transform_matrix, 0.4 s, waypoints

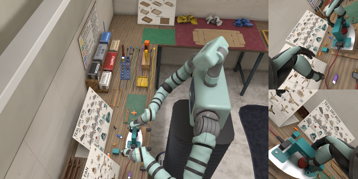R 394 45 151, 0 0 -100, 100 2 0, 26, tips 13 18 104, 20 57 105, 6 57 105. L 399 260 193, 0 0 -100, -87 50 0, 60, tips 12 -3 104, 20 -76 105, 6 -76 105. Base. Camera 275 881 1487, 9 -67 -74, -99 -12 -1
right matrix: -0.018 1.000 0.001 0.394 1.000 0.018 -0.001 0.045 -0.001 0.001 -1.000 0.151; gripper: 0.026; thumb: 0.013 0.018 0.104; index: 0.020 0.057 0.105; middle: 0.006 0.057 0.105
left matrix: -0.500 -0.866 -0.001 0.399 -0.866 0.500 -0.004 0.260 0.004 -0.001 -1.000 0.193; gripper: 0.060; thumb: 0.012 -0.003 0.104; index: 0.020 -0.076 0.105; middle: 0.006 -0.076 0.105
base: 0.000 0.000 0.000

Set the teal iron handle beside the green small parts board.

right matrix: -0.017 1.000 0.001 0.394 1.000 0.017 -0.002 0.045 -0.002 0.001 -1.000 0.183; gripper: 0.011; thumb: 0.015 0.039 0.099; index: 0.018 0.046 0.102; middle: 0.005 0.047 0.101
left thumb: 0.013 -0.003 0.104; index: 0.020 -0.075 0.105
